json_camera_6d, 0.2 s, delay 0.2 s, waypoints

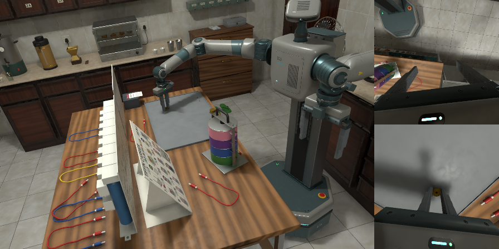R -143 -111 1870, 11 84 53, -70 45 -56, 27. L 453 68 940, 11 84 54, 49 42 -76, 128. Base. Camera 915, -11 -84 -53
{"right": {"position": [-0.143, -0.111, 1.870], "rotation": [0.710, 0.309, -0.633, -0.696, 0.449, -0.561], "gripper": 0.027}, "left": {"position": [0.453, 0.068, 0.940], "rotation": [0.862, -0.349, 0.367, 0.495, 0.420, -0.761], "gripper": 0.128}, "base": [0.000, 0.000, 0.000]}

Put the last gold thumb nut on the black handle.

{"right": {"position": [-0.134, -0.125, 1.834], "rotation": [0.762, 0.272, -0.587, -0.637, 0.473, -0.609], "gripper": 0.000}, "left": {"position": [0.453, 0.068, 0.940], "rotation": [0.862, -0.348, 0.368, 0.495, 0.420, -0.761], "gripper": 0.128}, "base": [0.000, 0.000, 0.000]}
